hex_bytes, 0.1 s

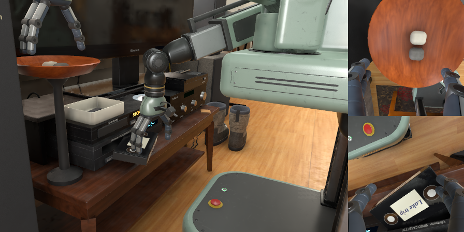R -50 335 786, -1 100 4, -69 2 -72, 111, tips 0 -65 145, 12 63 147, -12 64 146. L -267 52 656, 0 100 0, 46 0 89, 126, tips 0 75 145, 12 -74 147, -12 -74 147. Camera 417, 1 30 95, 100 -4 0

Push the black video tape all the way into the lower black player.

83E7AF80B7F58086731E4800800800800800800800800800800800800800800800000800800800800800800800800800
